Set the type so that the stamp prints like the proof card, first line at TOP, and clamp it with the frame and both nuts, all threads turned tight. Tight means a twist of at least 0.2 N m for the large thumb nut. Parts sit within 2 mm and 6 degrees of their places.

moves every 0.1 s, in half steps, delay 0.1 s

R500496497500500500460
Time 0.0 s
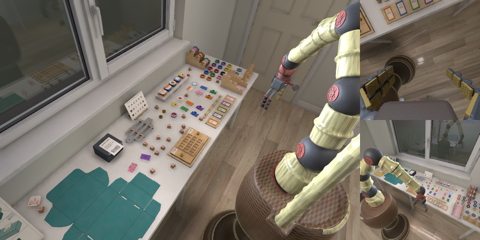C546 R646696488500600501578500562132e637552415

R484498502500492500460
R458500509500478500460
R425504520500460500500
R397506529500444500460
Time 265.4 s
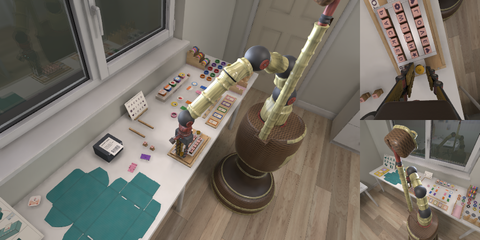C546 R520751436500600500566500425029e595614466

R504498501500492500500
R503498500500454500500
R503498500500414500500
R503496500500392500500
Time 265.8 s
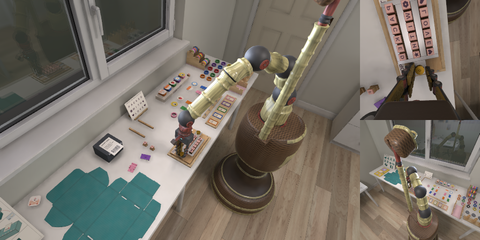C546 R520751436500600500580500440029e595614466

R503496500500386500500
R503496500500386500500
R503496500500386500500
R503496500499386499500
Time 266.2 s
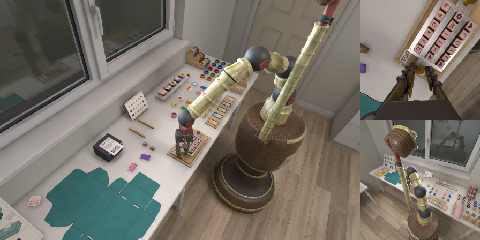C546 R520751436500600500597500526029e595614466

R503496500499386499500
R501496501500388500500
R503496500500388500500
R503496500500386500500
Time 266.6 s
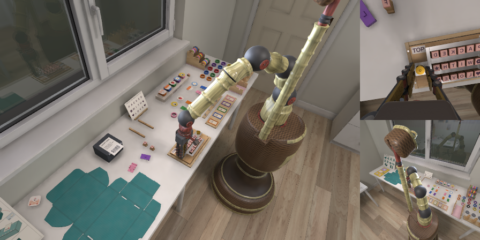C546 R520751436500600500557500582029e595614466

R503498500500386500500
R503498500500386500500
R501496499499386499500
R501496499499386499500
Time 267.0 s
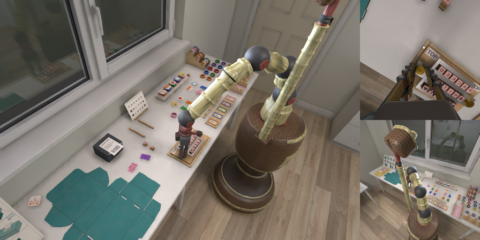C546 R520752436500600500480500598029e595614466

R501496501500388500500
R503498500500388500500
R503496500500386500500
R503496500500386500500
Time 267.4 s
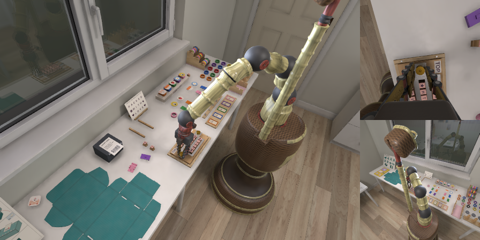C546 R520752436500600500411500545029e595615466

R503496500499386501500
R503496500497386500500
R503496500499386499500
R503496500500388500500
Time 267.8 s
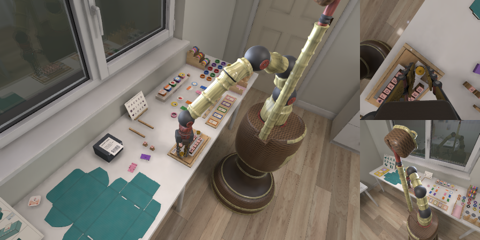C546 R520751436500600500403500476029e595614466

R501496499500388500500
R503496500500386500500
R503496500500392500500
R503498500500430500500
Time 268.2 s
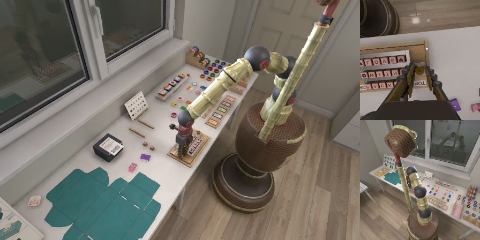C546 R520752436500600500458500409029e595614466

hold
hold
hold
R503496500499500501483
hold
